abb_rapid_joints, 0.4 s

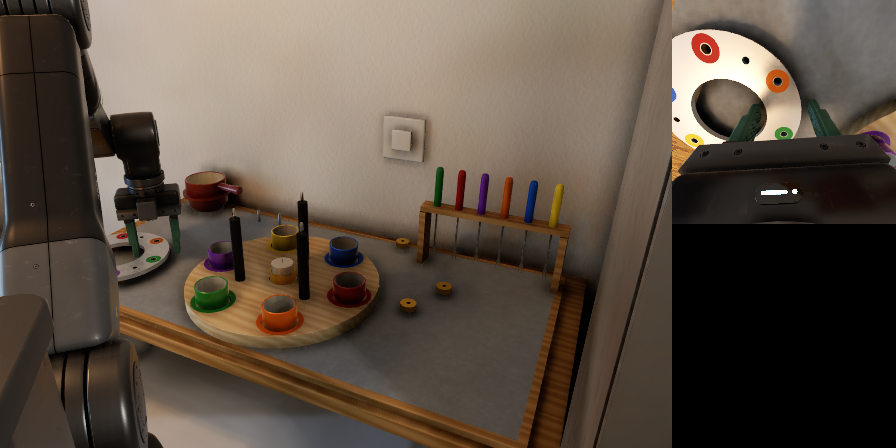R joints -5 48 73 0 60 5, 633 -21 38, 0 -1 -100, -1 -100 1, 63. Torso joints 462. Base. Camera -337 -146 511, 88 -21 -42, -23 -97 -1
MoveAbsJ [-4.5,47.8,72.9,-0.4,59.6,5.3], vmax, fine, tool0;
g_MoveTo 63.5;
Set_torso [462.1];
Set_base [0.0,0.0,0.0];

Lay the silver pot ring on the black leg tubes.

MoveAbsJ [-4.4,47.3,73.0,-0.2,59.8,5.5], vmax, fine, tool0;
g_MoveTo 30.5;
Set_base [0.1,0.1,0.0];
